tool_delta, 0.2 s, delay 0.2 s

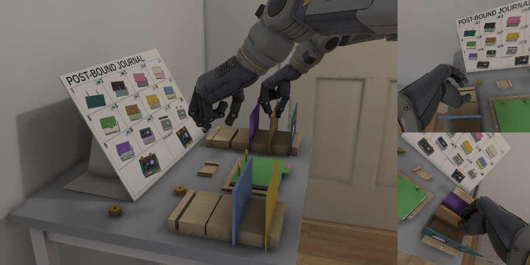R 202 315 1006, 0 100 0, -95 0 31, 1, tips 15 38 125, 24 54 126, 6 54 125, -10 40 59, -21 40 53. L 31 223 679, 2 94 34, 100 -1 -2, 26, tips 15 -27 124, 24 -68 125, 6 -67 125, -10 -40 66, -22 -39 60. Base. Camera 414, -1 34 94, 100 3 0

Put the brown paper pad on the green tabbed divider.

R500500478500500500499t501515495i497489496m499495497r499502497l500501499 L500500500500500500501t500500500i500500500m500500500r500500500l500500500 B500500500
